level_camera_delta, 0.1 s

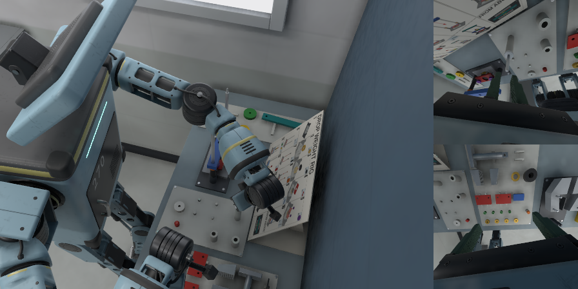R -88 928 253, 0 100 0, -9 0 -100, 110. L 80 1015 523, -26 88 39, -83 0 -56, 22. Base. Camera 1182, 0 81 58, 100 -1 0

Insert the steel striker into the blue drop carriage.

R500500500 L500525500500499500500
